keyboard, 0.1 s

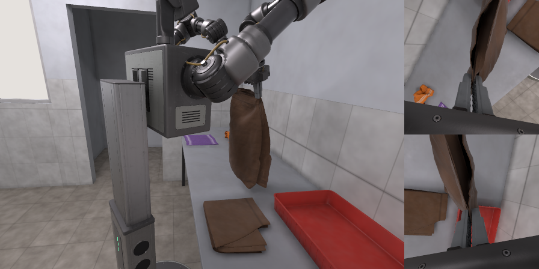R 258 83 882, 26 92 28, 78 -37 50, 4. L 175 70 1007, 36 92 14, -77 38 -52, 5. Base. Camera 638, 1 30 95, 100 -4 0

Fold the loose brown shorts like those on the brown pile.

R> x4 L> x5 B 2 0 1.2
